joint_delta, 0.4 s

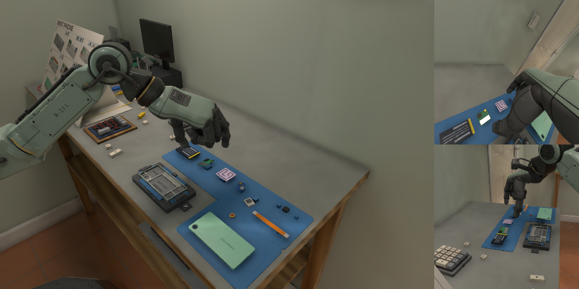R joints 37 0 126 -12 -81 30, 467 -317 96, 24 -5 -97, 39 -91 14, 55, tips 20 5 149, 20 105 150, 8 53 90, -13 48 80. Torso joints 623. Camera 40 -660 461, 67 48 -56, 58 -82 -2

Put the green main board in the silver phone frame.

R497493503526526380475t502517481i502483480m500500500r500500500
